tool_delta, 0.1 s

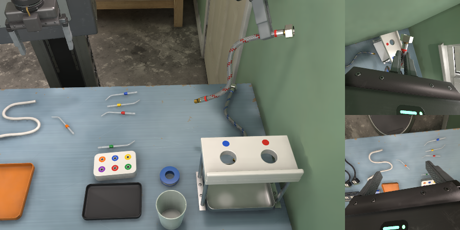R -325 512 646, 0 100 0, 98 0 18, 110. L 179 357 494, 22 66 -72, -51 -55 -66, 9. Camera 741, 0 77 63, 100 0 0

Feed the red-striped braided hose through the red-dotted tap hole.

R500500500500500500500 L521521506492507517491
